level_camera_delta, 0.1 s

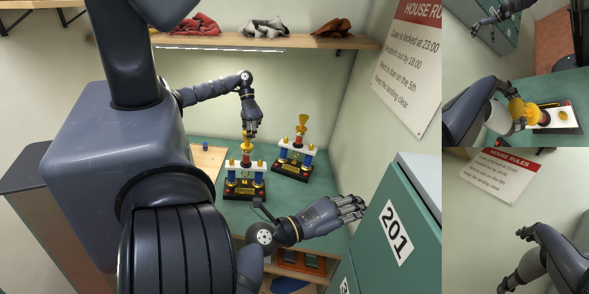R 293 465 379, 81 54 22, 52 -84 14, 96, tips 15 -12 123, 21 106 124, 4 106 125, -13 107 122, -28 104 102. L 106 479 831, 0 100 0, -27 0 96, 38, tips 16 -21 124, 24 -72 125, 6 -74 125, -10 -42 56, -22 -42 51. Base. Camera 1602, -1 55 83, 100 1 0

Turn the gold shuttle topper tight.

R501500500t500500500i500500500m500500500r500500500l500500500 L502499500500499500485t499492499i500504499m500505499r500500500l500500500 B500500500
